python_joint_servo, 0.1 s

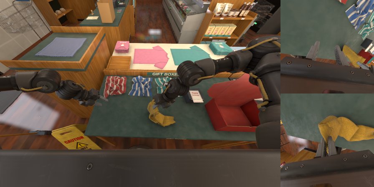R joints 94 29 -111 129 -52 -11 -8, 393 -94 978, 0 36 -93, 21 -91 -35, 7. L joints 93 60 -116 127 -40 -8 -10, 431 243 971, 17 -47 -87, 30 -81 50, 45. Torso joints 816. Base. Head 0 54. Camera 123 0 1502, 58 0 -81, 0 -100 0
right.servo_j([1.643, 0.511, -1.931, 2.243, -0.900, -0.191, -0.144])
right.gripper.move(0.007)
left.servo_j([1.625, 1.043, -2.016, 2.217, -0.706, -0.144, -0.182])
left.gripper.move(0.045)
torso.move(0.816)
base.move(0.000, 0.000, 0.000)
head.move(-0.001, 0.950)

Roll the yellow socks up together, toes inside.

right.servo_j([1.577, 0.449, -1.930, 2.161, -0.875, -0.183, -0.216])
right.gripper.move(0.006)
left.servo_j([1.624, 1.043, -2.016, 2.217, -0.705, -0.143, -0.184])
head.move(-0.002, 0.949)
